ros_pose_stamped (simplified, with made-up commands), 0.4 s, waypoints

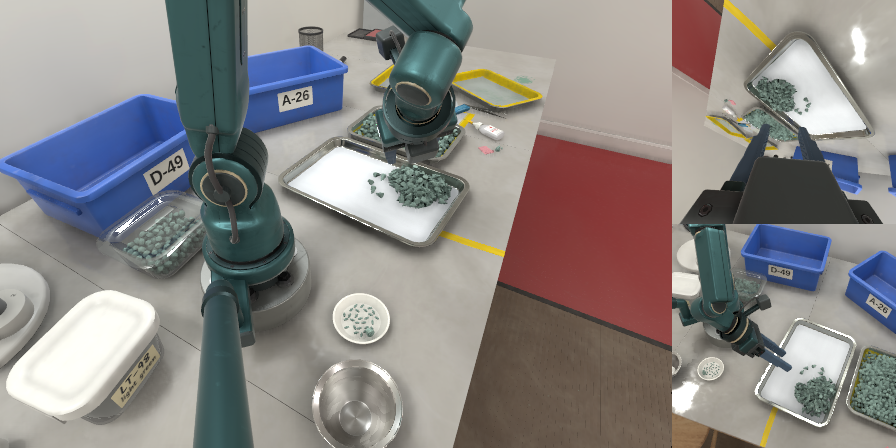R 245 71 891, 33 60 -73, -94 19 -27, 41. Camera 23 -321 1161, 20 70 -69, 96 -27 0
pose: {position: {x: 0.2453, y: 0.0711, z: 0.8909}, orientation: {x: -0.624, y: 0.690, z: 0.119, w: 0.346}}
gripper: {position: 0.0415}

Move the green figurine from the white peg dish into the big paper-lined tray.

pose: {position: {x: 0.2156, y: -0.0367, z: 0.8650}, orientation: {x: -0.697, y: 0.675, z: 0.047, w: 0.239}}
gripper: {position: 0.0285}
